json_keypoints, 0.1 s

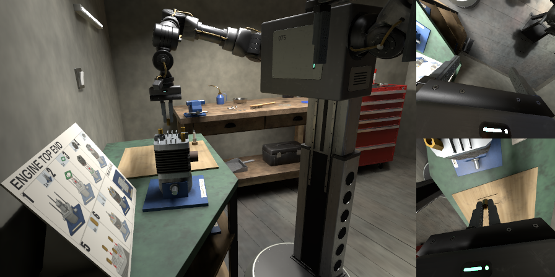R 522 -245 229, 0 0 -100, 91 -41 0, 12. L 485 406 428, 0 0 -100, 0 100 0, 110. Base. Camera 848 605 425, -48 -83 -30, -86 51 -4
{"right": {"points": [522.6, -245.2, 349.5, 507.7, -238.6, 229.5, 536.9, -251.8, 229.5]}, "left": {"points": [484.7, 406.0, 547.8, 485.0, 471.3, 428.0, 484.9, 341.3, 427.7]}, "base": [0.0, 0.0, 0.000]}

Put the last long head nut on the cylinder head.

{"right": {"points": [549.3, -202.4, 375.2, 539.0, -200.5, 255.2, 558.7, -204.3, 255.1]}, "left": {"points": [484.6, 407.4, 547.2, 484.9, 472.4, 427.3, 484.8, 342.4, 427.2]}}
